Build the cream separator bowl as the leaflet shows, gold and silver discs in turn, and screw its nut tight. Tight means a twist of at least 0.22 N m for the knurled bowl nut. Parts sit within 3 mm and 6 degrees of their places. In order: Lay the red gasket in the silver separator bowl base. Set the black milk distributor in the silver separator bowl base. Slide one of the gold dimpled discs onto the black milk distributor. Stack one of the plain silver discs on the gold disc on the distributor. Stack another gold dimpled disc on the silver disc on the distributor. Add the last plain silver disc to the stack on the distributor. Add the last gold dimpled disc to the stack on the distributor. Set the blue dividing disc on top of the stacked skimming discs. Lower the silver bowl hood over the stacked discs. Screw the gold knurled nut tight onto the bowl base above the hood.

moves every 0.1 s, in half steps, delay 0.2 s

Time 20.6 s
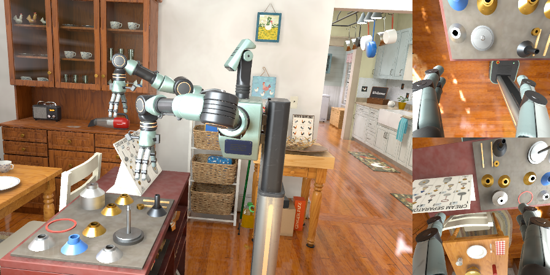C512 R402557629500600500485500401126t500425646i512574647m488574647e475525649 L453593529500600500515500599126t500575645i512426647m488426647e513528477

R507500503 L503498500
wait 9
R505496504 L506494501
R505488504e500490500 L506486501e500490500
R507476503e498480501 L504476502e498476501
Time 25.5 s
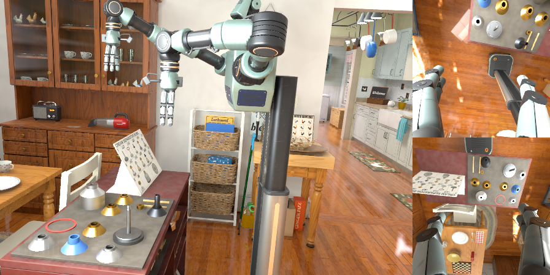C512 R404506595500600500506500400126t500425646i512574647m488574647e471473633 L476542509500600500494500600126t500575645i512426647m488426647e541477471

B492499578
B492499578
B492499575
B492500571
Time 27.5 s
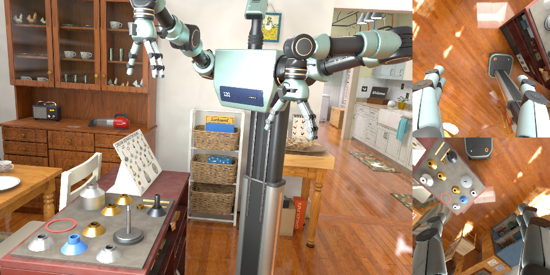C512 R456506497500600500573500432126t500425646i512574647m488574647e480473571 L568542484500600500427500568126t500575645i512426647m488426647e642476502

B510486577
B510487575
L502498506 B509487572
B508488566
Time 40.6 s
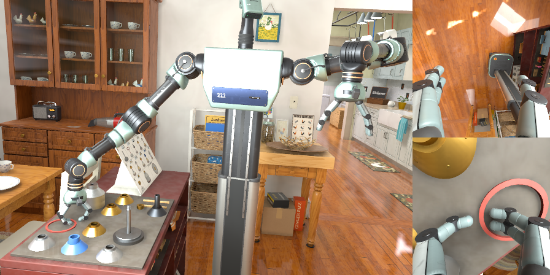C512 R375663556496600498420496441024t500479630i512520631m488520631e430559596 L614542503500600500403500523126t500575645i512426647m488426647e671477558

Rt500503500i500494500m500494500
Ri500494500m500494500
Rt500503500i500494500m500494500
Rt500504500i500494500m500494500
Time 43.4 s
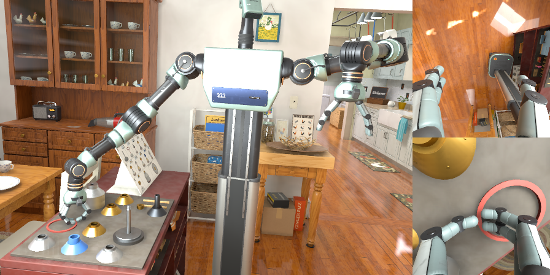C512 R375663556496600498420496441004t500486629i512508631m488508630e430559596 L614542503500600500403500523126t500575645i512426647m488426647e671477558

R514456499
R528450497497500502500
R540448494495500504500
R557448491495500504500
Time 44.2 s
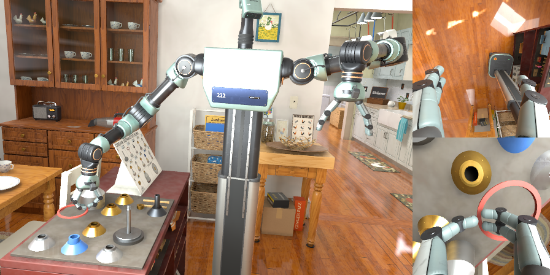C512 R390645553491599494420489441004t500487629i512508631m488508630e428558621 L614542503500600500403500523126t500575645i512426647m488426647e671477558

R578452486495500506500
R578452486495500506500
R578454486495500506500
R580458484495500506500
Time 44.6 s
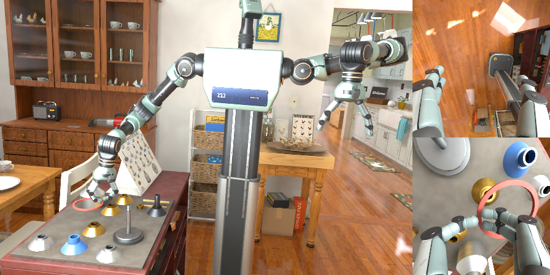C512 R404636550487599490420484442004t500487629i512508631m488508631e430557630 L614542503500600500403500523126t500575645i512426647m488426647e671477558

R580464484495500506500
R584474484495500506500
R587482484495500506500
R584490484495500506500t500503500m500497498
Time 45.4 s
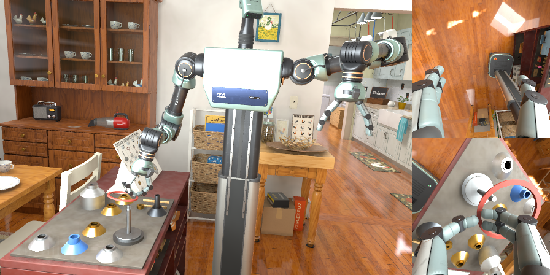C512 R441625542477596482423471444004t500487630i512508631m488508631e462574631 L614542503500600500403500523126t500575645i512426647m488426647e671477558

R507502500498500501500
hold
hold
hold
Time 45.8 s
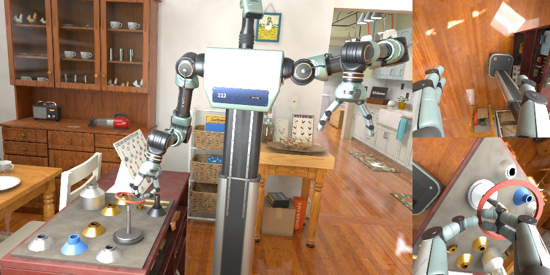C512 R446626541475595482423469444004t500487630i512508631m488508631e474577629 L614542503500600500403500523126t500575645i512426647m488426647e671477558

hold
R500526503
R500556503
R500578503
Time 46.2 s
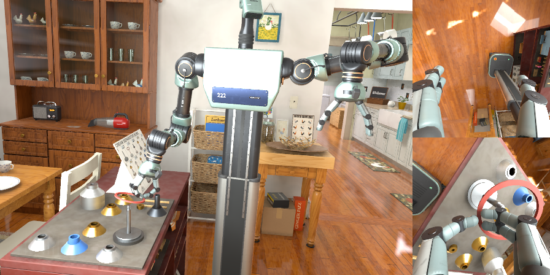C512 R446626541475595482423469444004t500487630i512508631m488508631e474577630 L614542503500600500403500523126t500575645i512426647m488426647e671477558

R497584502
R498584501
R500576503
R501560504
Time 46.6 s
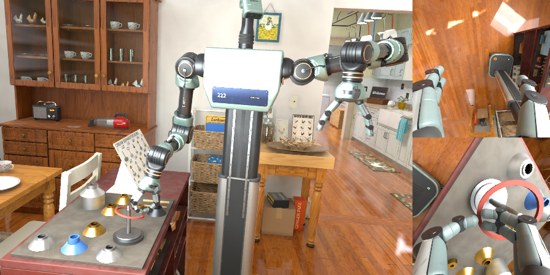C512 R446643541475595482423470444004t500487630i512508631m488508631e477578629 L614542503500600500403500523126t500575645i512426647m488426647e671477558

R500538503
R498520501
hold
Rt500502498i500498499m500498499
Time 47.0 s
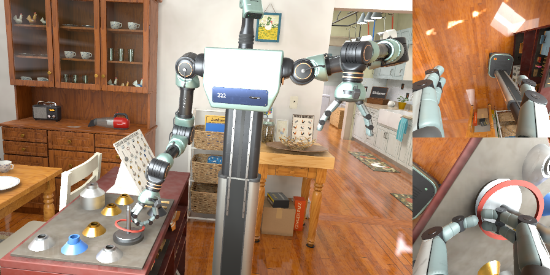C512 R446655541475595482423469444003t500487630i512507630m488507631e478578626 L614542503500600500403500523126t500575645i512426647m488426647e671477558

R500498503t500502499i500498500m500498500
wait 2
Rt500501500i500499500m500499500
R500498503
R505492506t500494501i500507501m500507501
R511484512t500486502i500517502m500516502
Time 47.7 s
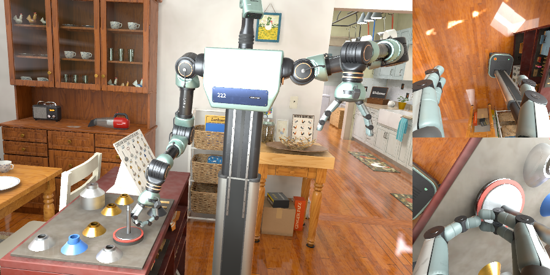C512 R446656541475595482423469444000t500491628i512503629m488504630e478578626 L614542503500600500403500523126t500575645i512426647m488426647e671477558

R518478514t500482501i500518501m500518500
R521472522i500517500m500517500
R514466529502500499500t500493500
R505462541502500496500i500506500
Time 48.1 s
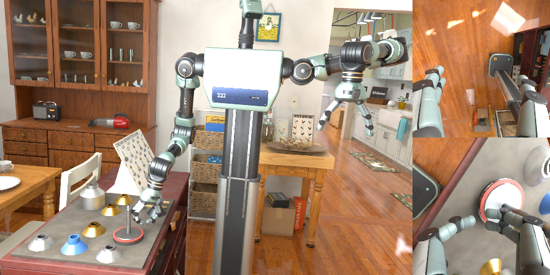C512 R449653542475595482423469444020t500479630i512516631m488516631e480578628 L614542503500600500403500523126t500575645i512426647m488426647e671477558

R503460562506500491500
R504460581511500487500
R504464588511500485500
R505468593511500485500
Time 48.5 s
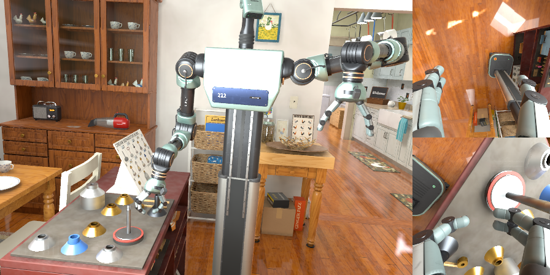C512 R451646549477596483422472444037t500472629i512526630m488526631e479575638 L614542503500600500403500523126t500575645i512426647m488426647e671477558

R506474594511500485500
R507480591511500485500
R505490585511500485500
R505500575509500489500
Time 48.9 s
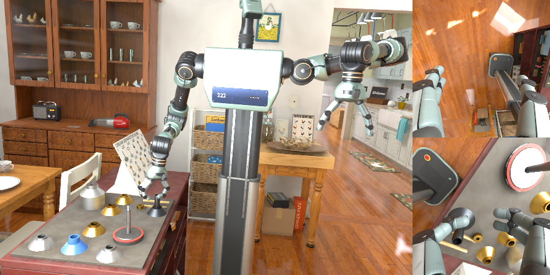C512 R453638571489599492420486442038t500472630i512527630m488527631e466564654 L614542503500600500403500523126t500575645i512426647m488426647e671477558

R504506556507500493500
R503506535504500495500
R501504519
hold
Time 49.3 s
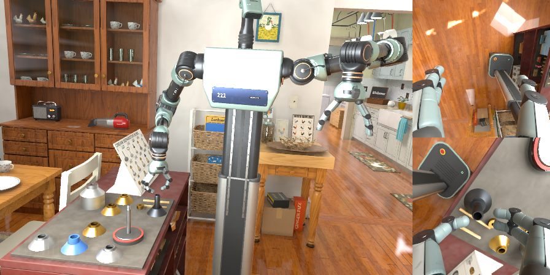C512 R454637587497600498419497441038t500472630i512527630m488527631e453552663 L614542503500600500403500523126t500575645i512426647m488426647e671477558

hold
hold
hold
R498500501
R497500502
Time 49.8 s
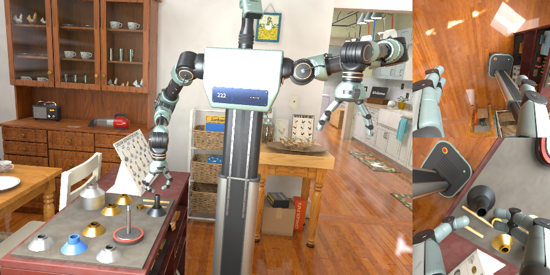C512 R455638589499600499419498441038t500472630i512527630m488527631e451550664 L614542503500600500403500523126t500575645i512426647m488426647e671477558

hold
hold
R500526500t500503500i500499500m500498500
R502552499t500507500i500495500m500495500
R502556499t500506500
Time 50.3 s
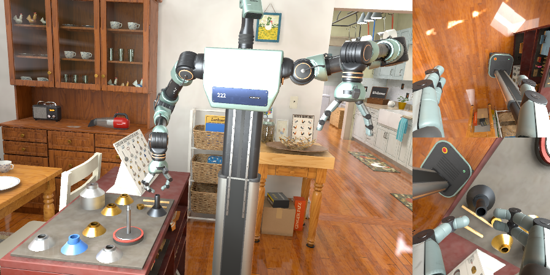C512 R454638589499600499419498441038t500472630i512527630m488527631e451550664 L614542503500600500403500523126t500575645i512426647m488426647e671477558

R501548502i500495500m500495500
R500528500i500495500m500495500
R501510502t500501500i500495500m500495500
Rt500502500i500495500m500495500
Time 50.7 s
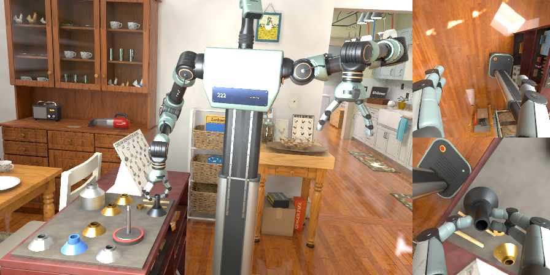C512 R455649589499600499419498441027t500478630i512522630m488522631e460557661 L614542503500600500403500523126t500575645i512426647m488426647e671477558

Rt500503500i500495500m500495500
Rt500504500i500495500m500495500
Rt500504500i500495500m500500499
Rt500500499i500499500m500499499
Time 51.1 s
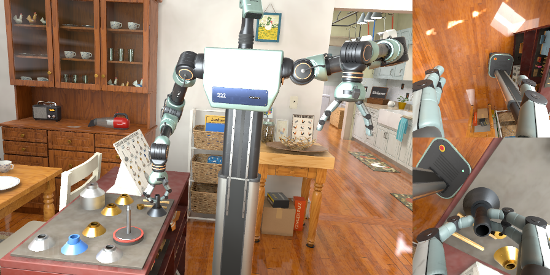C512 R455650589499600499419498441020t500480630i512517630m488517631e462558661 L614542503500600500403500523126t500575645i512426647m488426647e671477558

Rt500503497i500498498m500496498
R498500501t500504496i500496497m500494498
Rt500505497m500495498
Rt500505498i500496498m500495498
R498496501
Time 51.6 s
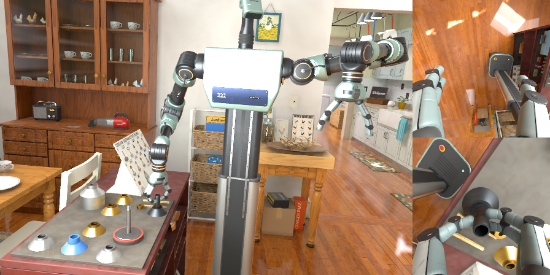C512 R455650589498600499419498441016t500481629i512514630m488515630e462557661 L614542503500600500403500523126t500575645i512426647m488426647e671477558

R499490498t500506498
R495474489
R491456477
R485440454
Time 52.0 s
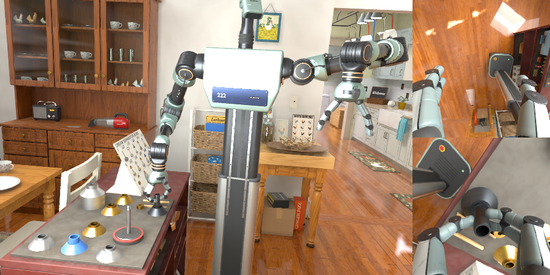C512 R454649589499600499419498441016t500482629i512515630m488515631e461557661 L614542503500600500403500523126t500575645i512426647m488426647e671477558

R479432436498500501500i500494497m500494497
R476432429t500506497m500493497
R476434429500500503500t500507497i500493497
R475432424498500504500
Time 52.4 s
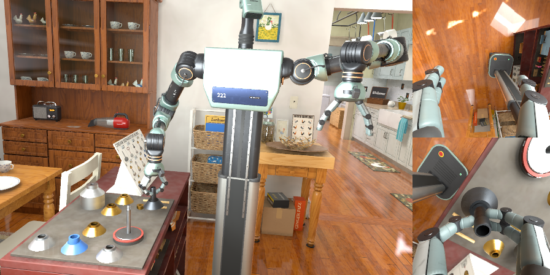C512 R451636578498600498419497441015t500482629i512515630m488515631e452557657 L614542503500600500403500523126t500575645i512426647m488426647e671477558

R477434428
R476432426498500501500m500493496
R475436427498500501500
R474444423498500504500
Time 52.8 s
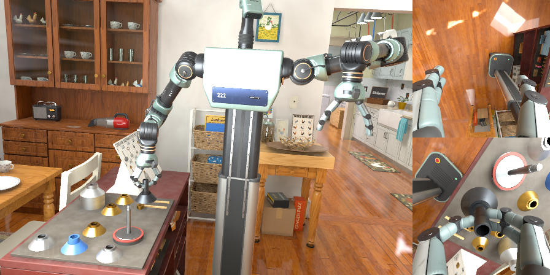C512 R445622561496600497419495441015t500482629i512514631m488515631e444561644 L614542503500600500403500523126t500575645i512426647m488426647e671477558

R472454417498500504500
R474482420
R476504426498500501500
R482518444497500502500
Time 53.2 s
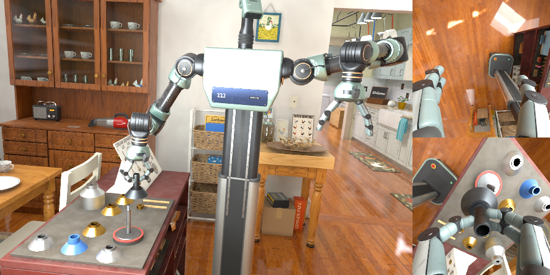C512 R439611543494600496419493441015t500482629i512514631m488515631e443568626 L614542503500600500403500523126t500575645i512426647m488426647e671477558

R488520467
R493512487
hold
hold
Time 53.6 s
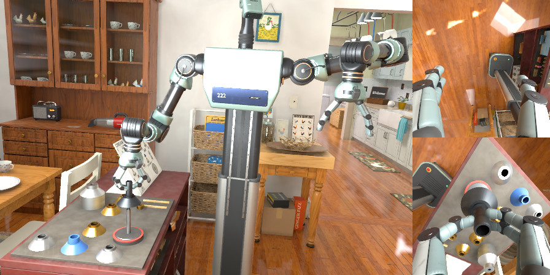C512 R436615532494600495419492441015t500482629i512514631m488515631e448573613 L614542503500600500403500523126t500575645i512426647m488426647e671477558

hold
R500502500501500502500
R500508500503500500500
R500522503
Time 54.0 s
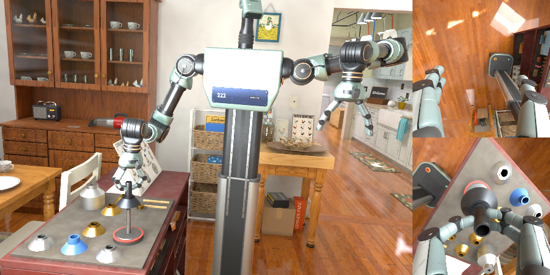C512 R436615532493600495419492441015t500482629i512514631m488515631e449573613 L614542503500600500403500523126t500575645i512426647m488426647e671477558

R500536503
R500544503
R500550503
R500552503500500500500
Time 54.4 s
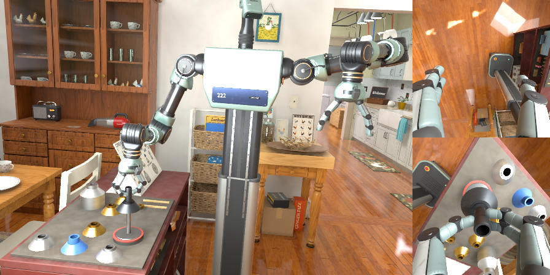C512 R436621532493600496419492441015t500482629i512514631m488515631e451574612 L614542503500600500403500523126t500575645i512426647m488426647e671477558

R501552504
R500552503
R501550502
R500548503
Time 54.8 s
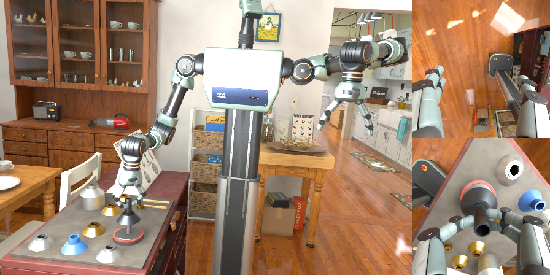C512 R436633532493600497419493441015t500482629i512514631m488515631e456576612 L614542503500600500403500523126t500575645i512426647m488426647e671477558

R500544503
R500532503t500506498i500493496m500492496
R500520503
R500508500
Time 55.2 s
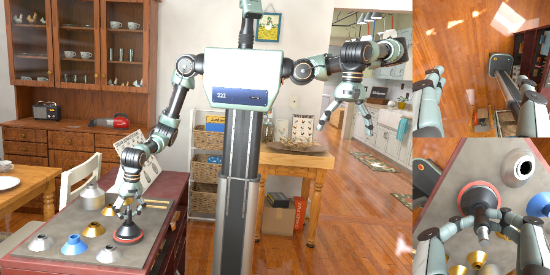C512 R436644532493600497419493441015t500482629i512514631m488515631e459577611 L614542503500600500403500523126t500575645i512426647m488426647e671477558

R500502500
hold
R500500503
Rt500505498i500495497m500494497
Rt500502499i500498499m500498499
